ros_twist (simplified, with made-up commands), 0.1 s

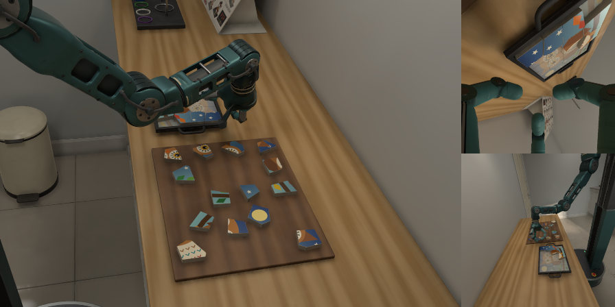R 485 396 93, -22 74 -63, -49 48 73, 44, tips 0 -31 136, 26 15 137, -26 15 137. Base. Camera 346 -717 809, 12 77 -63, 99 -9 7

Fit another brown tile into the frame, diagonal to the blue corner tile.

twist: {linear: {x: 0.007, y: -0.040, z: 0.025}, angular: {x: 0.06, y: 0.99, z: -1.66}}
gripper: {position: 0.044}
thumb: {thumb_x: 0.000, thumb_y: 0.000, thumb_z: 0.000}
index: {index_x: 0.000, index_y: 0.000, index_z: 0.000}
middle: {middle_x: 0.000, middle_y: 0.000, middle_z: 0.000}
cmd_vel: {linear: {x: 0.000, y: 0.000}, angular: {z: 0.00}}
